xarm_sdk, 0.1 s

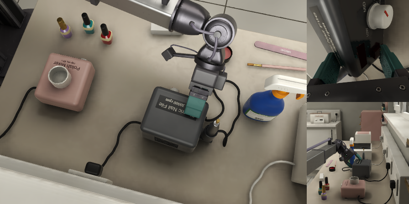R 824 -287 80, -7 -72 -69, 6 69 -72, 78. Camera 797 -535 818, -9 29 -95, 97 25 -2
arm.set_servo_cartesian([823.8, -287.1, 80.4, -133.9, -0.1, 174.9])
arm.set_gripper_position(704)

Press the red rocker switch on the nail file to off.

arm.set_servo_cartesian([824.7, -281.5, 82.9, -132.9, 0.0, 174.9])
arm.set_gripper_position(850)
